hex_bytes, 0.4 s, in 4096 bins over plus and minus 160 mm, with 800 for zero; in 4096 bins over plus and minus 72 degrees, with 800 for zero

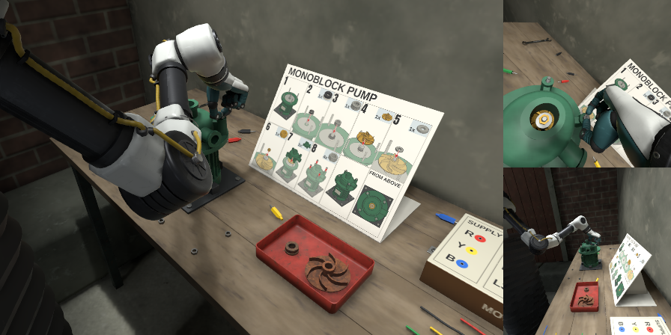R -75 399 795, -9 100 1, 51 4 86, 2, tips 17 34 107, 18 58 108, 6 45 63, -10 42 56, -22 42 51. Base. Camera 592, -1 57 82, 100 1 0

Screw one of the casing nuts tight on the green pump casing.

800800800800800800EC97CC70387B7CE8ED875800800800800800800800800800800800800
